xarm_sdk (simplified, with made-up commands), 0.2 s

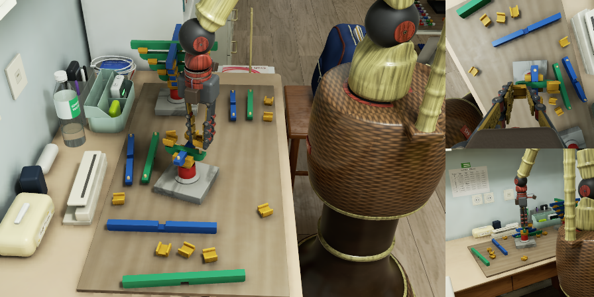R 513 112 188, 0 0 -100, 92 -40 0, 29. Camera 494 1157 955, -3 -79 -61, -100 4 0
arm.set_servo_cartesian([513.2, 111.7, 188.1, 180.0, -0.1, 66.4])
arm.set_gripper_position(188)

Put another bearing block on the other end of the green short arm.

arm.set_servo_cartesian([513.6, 112.1, 179.2, 180.0, -0.2, 66.3])
arm.set_gripper_position(8)
